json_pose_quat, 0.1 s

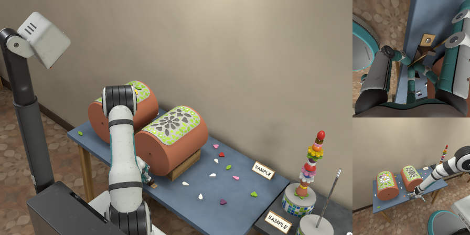R 455 351 4, 30 -11 -95, 70 -65 30, 12, tips 0 -14 132, 111 -36 131, 8 12 133, -8 12 133, -113 -37 129. Base. Camera -403 -521 1298, 62 50 -61, 65 -76 4
{"arm": {"position": [0.455, 0.351, 0.004], "rotation": [0.116, 0.901, 0.402, 0.117], "gripper": 0.012, "thumb": [0.000, -0.014, 0.132], "index": [0.111, -0.036, 0.131], "middle": [0.008, 0.012, 0.133], "ring": [-0.008, 0.012, 0.133], "little": [-0.113, -0.037, 0.129]}, "base": [0.000, 0.000, 0.000]}

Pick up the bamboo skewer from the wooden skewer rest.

{"arm": {"gripper": 0.003, "thumb": [0.000, -0.009, 0.133], "index": [0.113, -0.037, 0.129], "middle": [0.005, 0.008, 0.133], "ring": [-0.006, 0.008, 0.133]}}
